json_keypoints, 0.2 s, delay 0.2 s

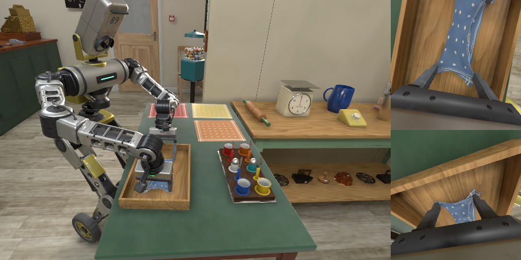R 557 -245 21, -12 27 -96, -92 -40 0, 77. L 466 -84 22, 16 -31 -94, -89 -46 0, 83. Base. Camera 907 -696 543, -38 80 -46, 89 45 4
{"right": {"points": [570.5, -277.5, 135.8, 601.2, -225.9, 21.0, 511.9, -264.7, 21.0]}, "left": {"points": [446.2, -46.1, 133.9, 419.7, -107.3, 21.5, 511.6, -59.8, 21.5]}, "base": [0.0, 0.0, 0.000]}

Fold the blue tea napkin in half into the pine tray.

{"right": {"points": [573.3, -279.1, 109.1, 601.3, -228.2, -6.7, 511.5, -267.3, -4.2]}, "left": {"points": [448.2, -46.5, 109.2, 418.4, -105.6, -3.7, 511.0, -57.5, -5.0]}, "base": [-0.2, 0.0, 0.000]}
